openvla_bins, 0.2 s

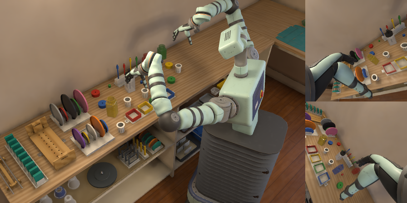R 163 -330 1750, 0 73 68, -89 -31 34, 81, tips 13 -10 103, 18 89 104, 3 90 105. L -77 -88 1582, 1 73 68, 89 31 -34, 81, tips 13 10 103, 20 -89 104, 5 -90 105. Base. Camera 1361, 0 -73 -68

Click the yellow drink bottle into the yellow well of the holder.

128 128 128 128 128 128 255 128 128 128 128 128 128 128 128 128 124 129 134 128 127 127 255 128 126 128 128 132 129 128 131 128 128 128 128
